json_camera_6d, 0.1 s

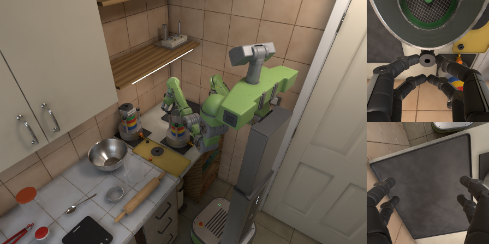R 233 -102 1751, 0 77 63, -76 42 -50, 105, tips 19 -61 146, 18 61 146, -18 61 147, -18 -61 147. L -116 -84 1628, -20 66 73, -59 51 -62, 21, tips 18 18 147, 18 -20 146, -18 -9 143, -18 7 143. Base. Camera 1221, 0 -77 -63
{"right": {"position": [0.233, -0.102, 1.751], "rotation": [0.652, 0.479, -0.588, -0.758, 0.416, -0.502], "gripper": 0.105, "thumb": [0.019, -0.061, 0.146], "index": [0.018, 0.061, 0.146], "middle": [-0.018, 0.061, 0.147], "ring": [-0.018, -0.061, 0.147]}, "left": {"position": [-0.116, -0.084, 1.628], "rotation": [0.782, 0.554, -0.287, -0.591, 0.510, -0.625], "gripper": 0.021, "thumb": [0.018, 0.018, 0.147], "index": [0.018, -0.020, 0.146], "middle": [-0.018, -0.009, 0.143], "ring": [-0.018, 0.007, 0.143]}, "base": [0.000, 0.000, 0.000]}

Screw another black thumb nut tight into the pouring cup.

{"right": {"position": [0.233, -0.102, 1.751], "rotation": [0.652, 0.479, -0.588, -0.758, 0.417, -0.502], "gripper": 0.106, "thumb": [0.018, -0.061, 0.146], "index": [0.018, 0.061, 0.147], "middle": [-0.018, 0.061, 0.147], "ring": [-0.018, -0.062, 0.147]}, "left": {"position": [-0.116, -0.080, 1.632], "rotation": [0.781, 0.555, -0.287, -0.591, 0.510, -0.625], "gripper": 0.006, "thumb": [0.018, 0.009, 0.144], "index": [0.018, -0.008, 0.142], "middle": [-0.018, -0.009, 0.143], "ring": [-0.018, 0.006, 0.143]}, "base": [0.000, 0.000, 0.000]}
